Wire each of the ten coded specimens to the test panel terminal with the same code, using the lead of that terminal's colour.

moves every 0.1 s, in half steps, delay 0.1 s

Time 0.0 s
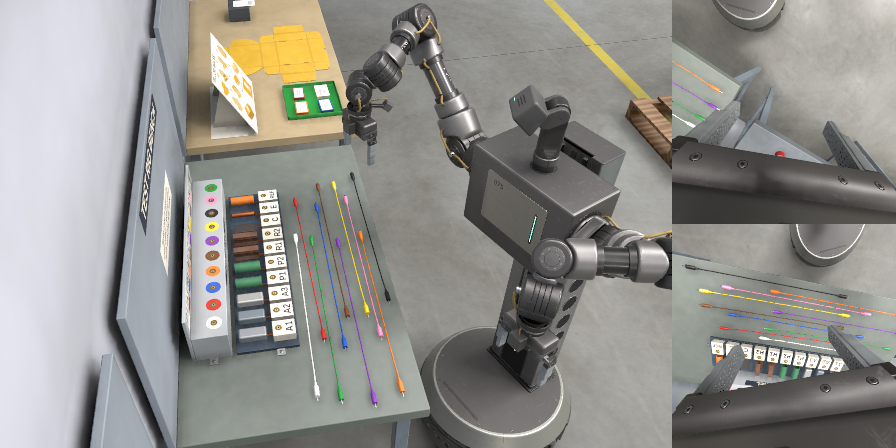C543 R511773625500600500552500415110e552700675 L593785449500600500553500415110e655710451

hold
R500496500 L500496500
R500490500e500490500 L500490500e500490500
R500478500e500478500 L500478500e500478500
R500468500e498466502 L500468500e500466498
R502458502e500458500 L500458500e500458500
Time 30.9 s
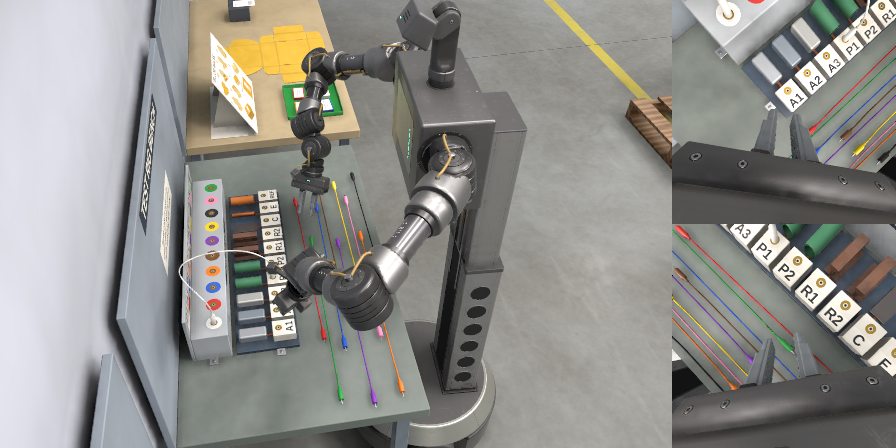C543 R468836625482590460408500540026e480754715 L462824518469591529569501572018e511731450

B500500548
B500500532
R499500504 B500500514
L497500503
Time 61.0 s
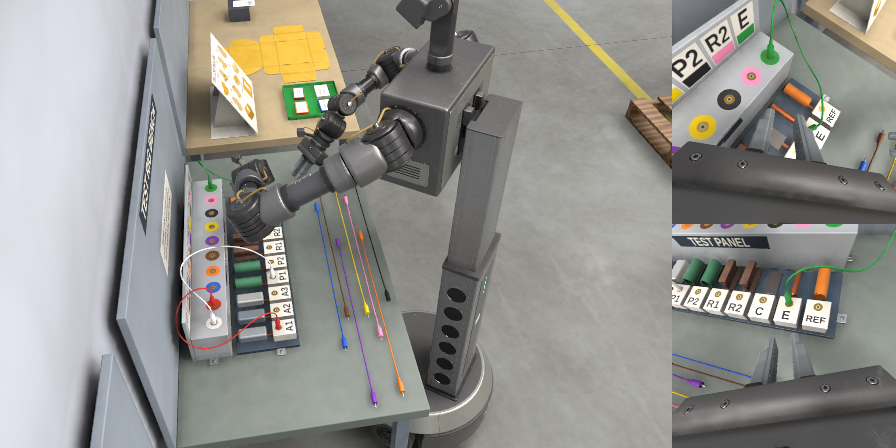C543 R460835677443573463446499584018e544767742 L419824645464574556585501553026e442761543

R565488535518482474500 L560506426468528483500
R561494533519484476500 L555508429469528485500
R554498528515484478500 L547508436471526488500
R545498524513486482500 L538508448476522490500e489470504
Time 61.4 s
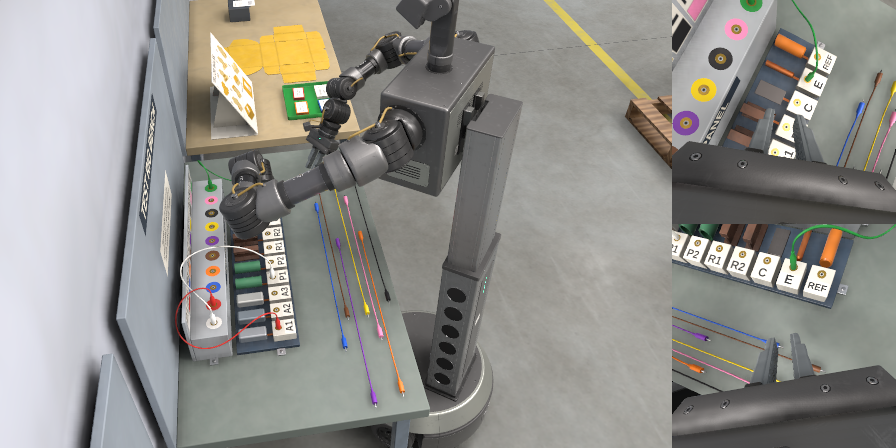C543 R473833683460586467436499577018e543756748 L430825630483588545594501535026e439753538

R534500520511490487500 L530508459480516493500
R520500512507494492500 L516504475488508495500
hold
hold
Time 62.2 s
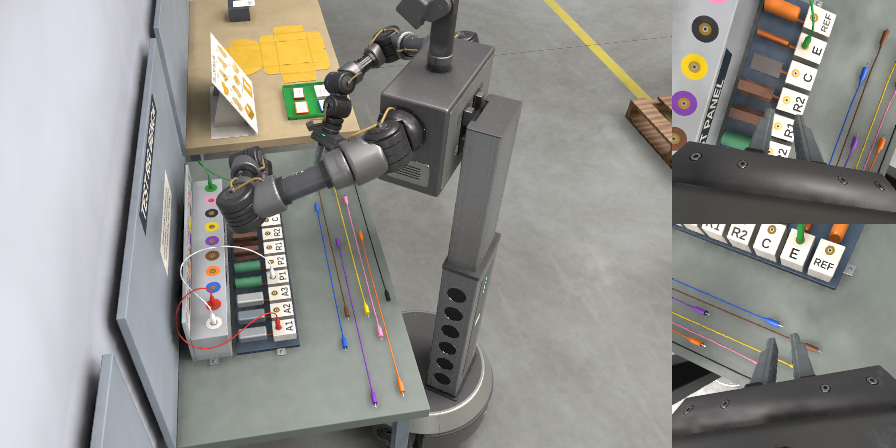C543 R478833686469590470431500572018e541752749 L435826623490593536596500526026e438748538

B500500545
R497500495 L499500494 B500500558
B500500567
L500500496 B500500574
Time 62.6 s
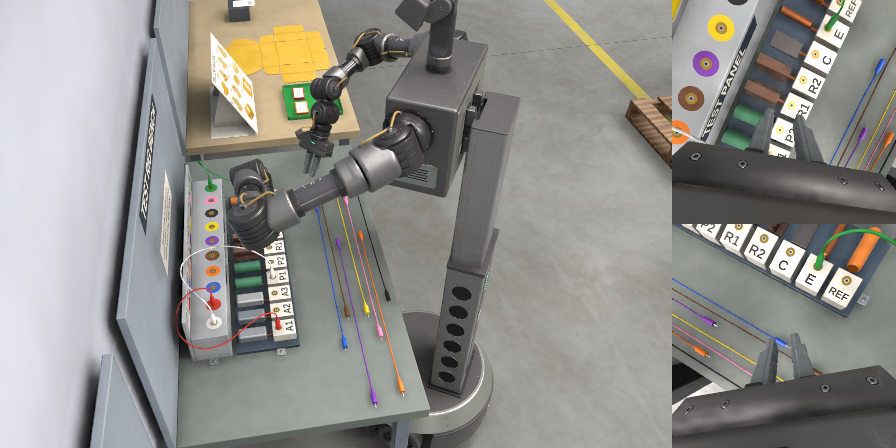C543 R469833673473590466422500562018e526752745 L434826604485593534592500539026e446748523

B500500577
R502500499 B501500576
B501500569
B501500562
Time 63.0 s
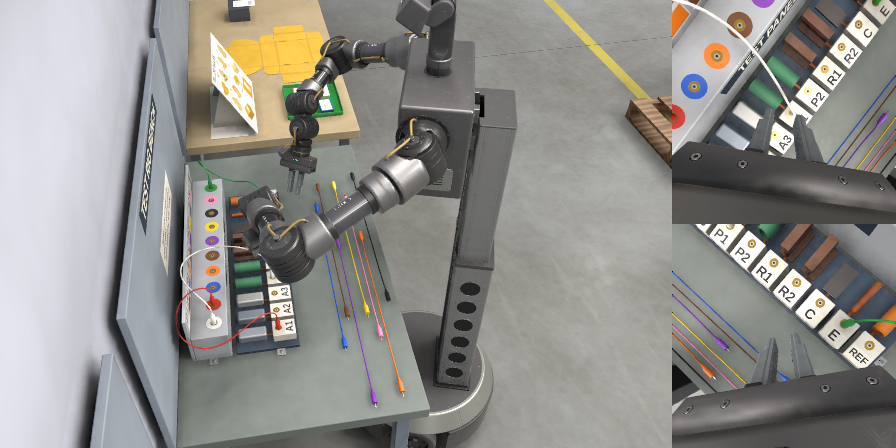C543 R457833649481590462410500544018e497752731 L438826574478593530582500558026e467748498

R500500502 B500500551
L500500502 B501500536
R502498504 L500500504 B501500521
hold
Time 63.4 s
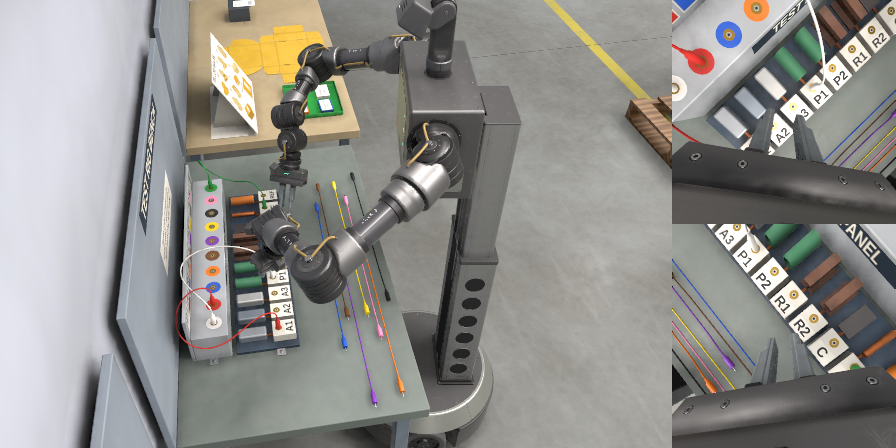C543 R453833633486590460405500532018e479752719 L444826557474593528573500568026e485748483

R500500506 L498500506
hold
hold
R500500498
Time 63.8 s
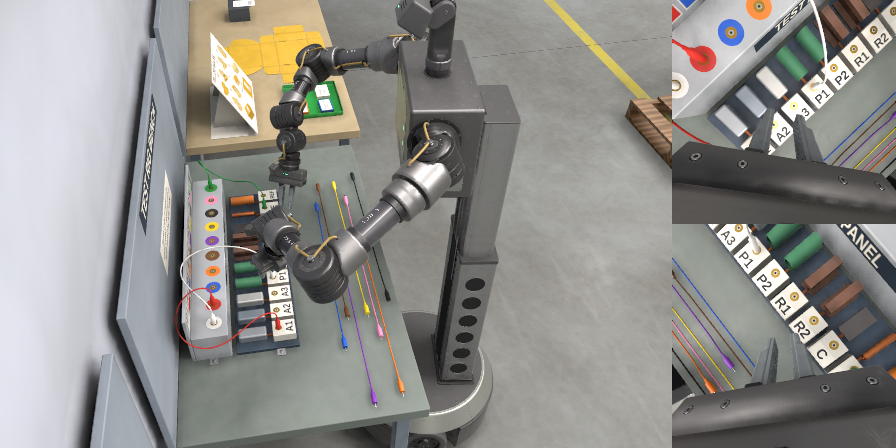C543 R452833633487590459405500531018e478752718 L444826557474593527573500569026e486749483

hold
hold
hold
R512500518508494498500 L524504490492508494500
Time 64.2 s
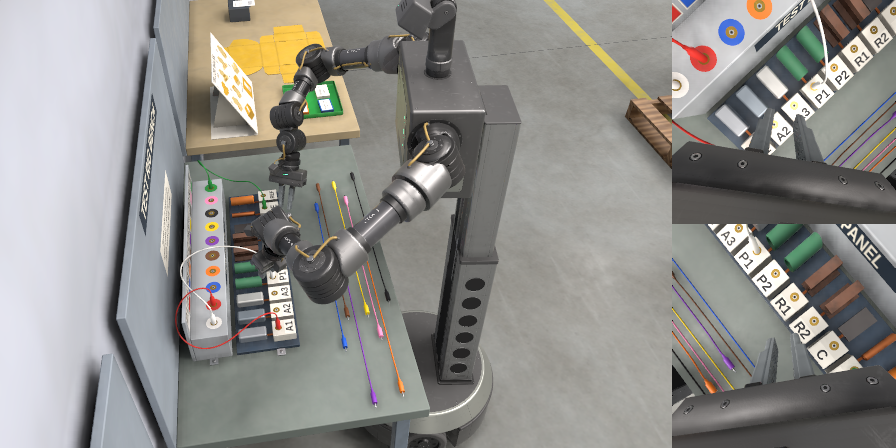C543 R452833633487590459405500531018e478752718 L444826557474593527573500569026e486749483

R524502536518488496500 L550508476484518486500
R532504552524484494500 L570512464478524482500
R536506560528482492500 L580516458474528480500
R540510566532482492500 L584520454470530480500e476470516
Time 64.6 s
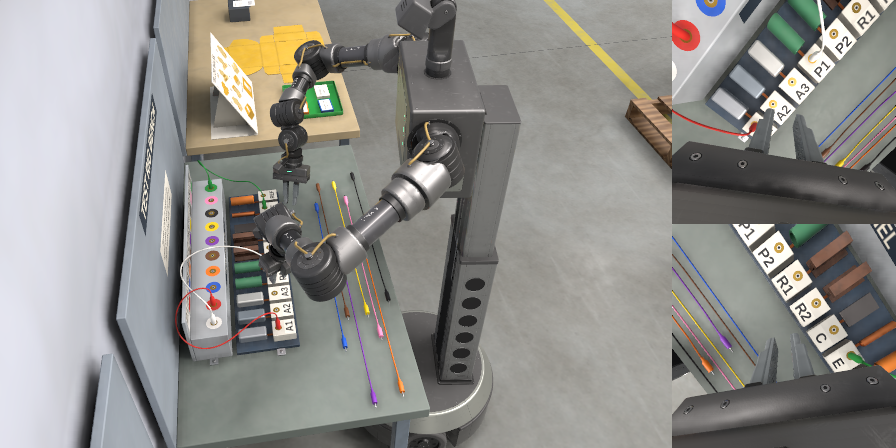C543 R457834641493595470403500523018e477749718 L454828551486597519581500559026e485747483

R540512566532480494500 L586524454468530480500e464454526
R540518568534480496500 L586526450466530482500e456450538
R540522570534480496500 L588530448464530482500e456466548
R542530570534480498500e486496478 L590536444464530484500e458482558
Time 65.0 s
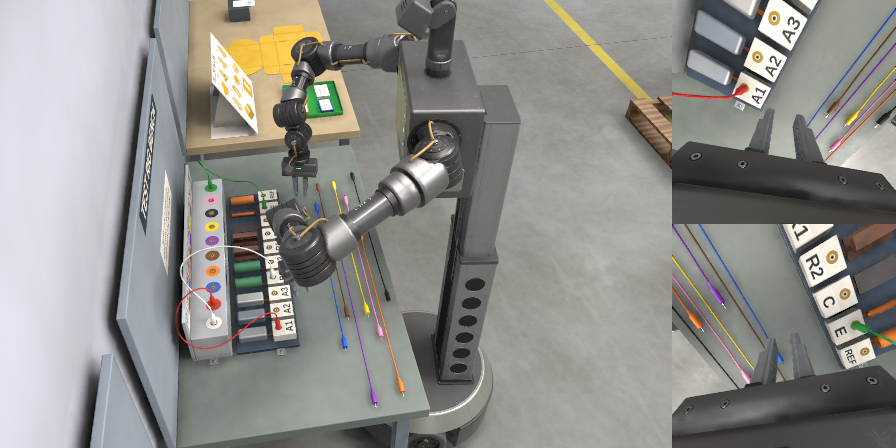C543 R465836654499600492400500510018e474745716 L472833542500600498592501540026e479740487

R540534570534480498500e484490472 L592542442464528486500e460504566
R538546568534480500500e484506466 L590554442464528490500e470538568
R532556562532480502500e492526464 L582562446466526492500e476558576
R524564542526484502500 L566570458470518492500e482564580
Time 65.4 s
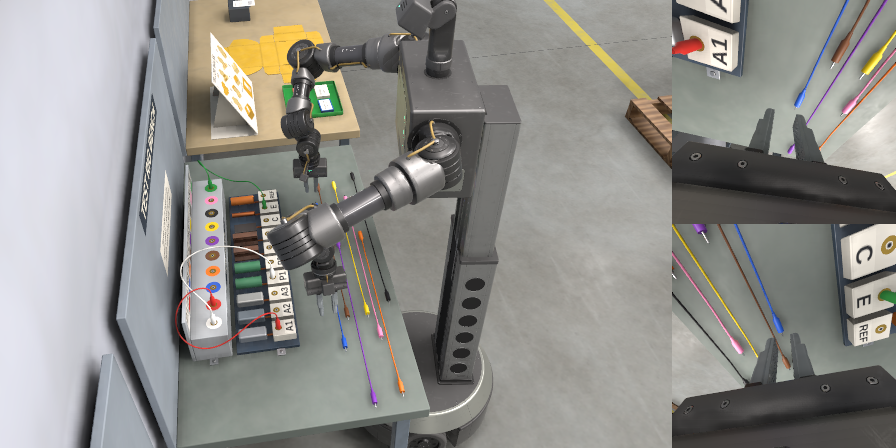C543 R473844668499599515400500495018e472744711 L490843530506596473598500521026e472741500

R514562524520488502500 L544568470476510494500e492562570
R506550510514492502500 L524558486484502498500
R502534502510494500500 L510542494490500500500
R500518498506496500500 L504524498494500500500
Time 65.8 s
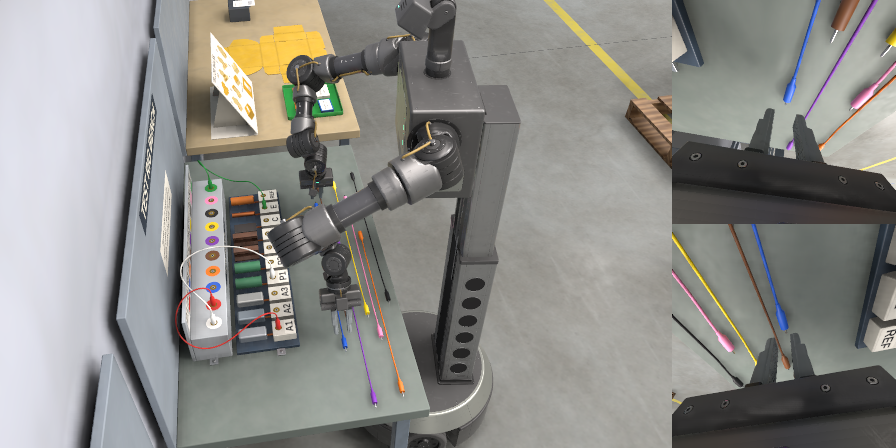C543 R476856673496596527401500487018e471753703 L498856525506591458599500515026e470753513

hold
hold
hold
hold
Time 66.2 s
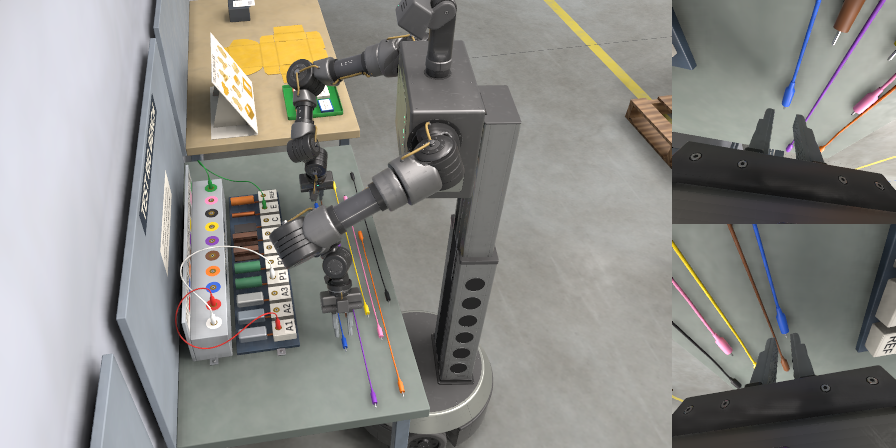C543 R476857673496596529401500486018e471755700 L498858524506590456599500515026e471756515

R500516500 L500516500
R500532500 L502532500
R500540502 L502540500
R498536502 L502536500
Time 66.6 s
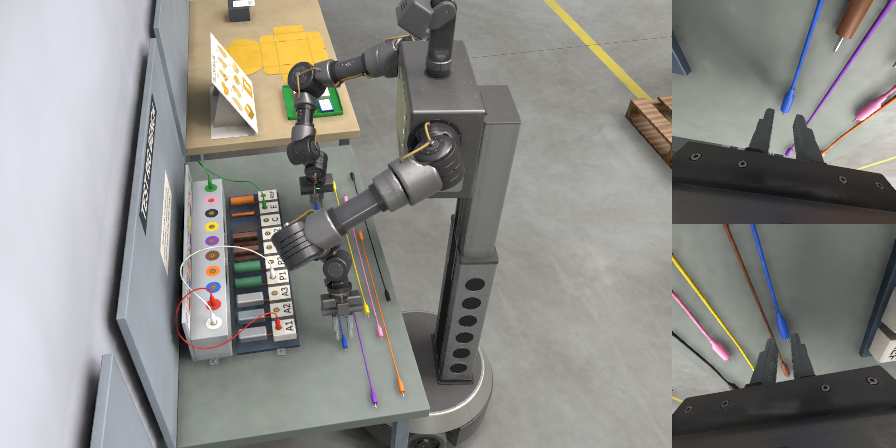C543 R476862673496596529401500486018e472757700 L498862524506590456599500515026e472758515

R500530502 L502530500
R500522500498500502482 L502522500502498500474
L502512500
R500502500 L500504500500500500500
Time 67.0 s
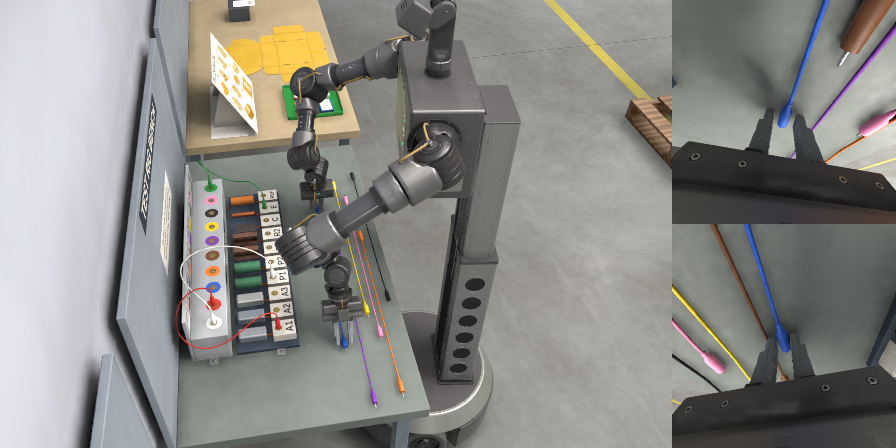C543 R476867673496596529401500486018e474761699 L498867524507590457599500516025e473762516

hold
L500500500
hold
R500496500 L500496500
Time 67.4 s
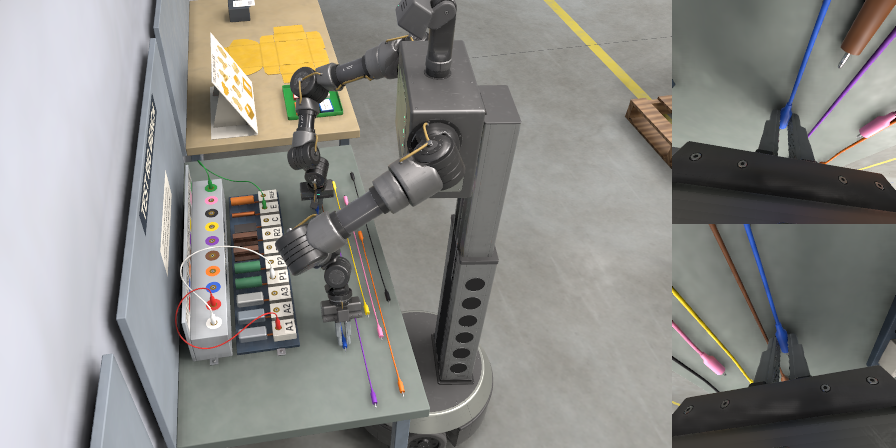C543 R476867673495596528401499486012e474761700 L498868524507590457599500515012e474763516

R500480494498500498500 L498472508504498500500
R502458486494502498500 L494444516508496502500
R500436478480510498500 L486414526520490504500
R500424474468518498500 L482400530530482506500
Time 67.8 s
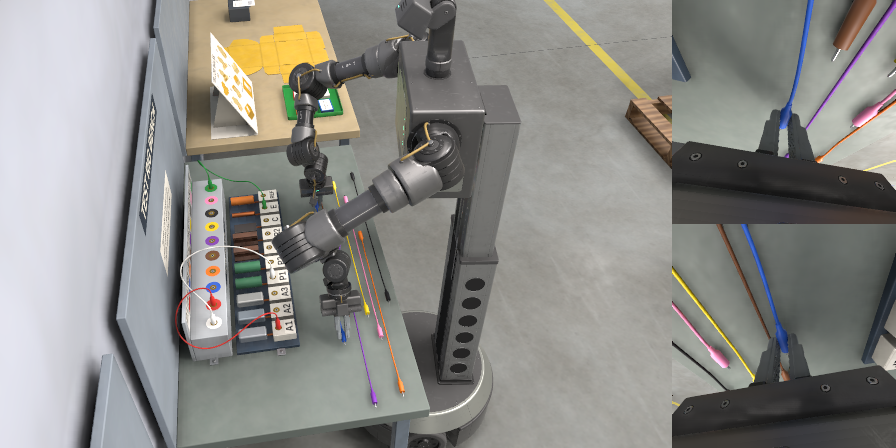C543 R476862671496597525401500487012e473759701 L498860527506592461599500517012e472759514

R498420470462522498500 L474396534536478508500
R498426466460522498500 L468402536538478510500e522406404
R494434464460524500500 L462412534538480512500e536418402
R492438462458524500500 L456420532538480512500e548430404
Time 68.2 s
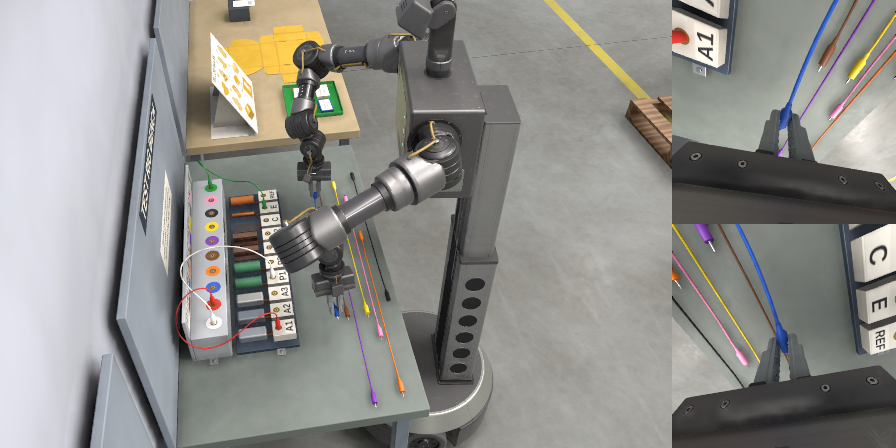C543 R475846665499600500400499502012e476748717 L492840534504599485595500531012e473740497

R490440462458524502500 L452428532540480514500e560444408
R490444460458524506500 L448432532538478516500
R488450458460524508500 L446438530536478518500
R486454458460522508500 L444442530536478520500
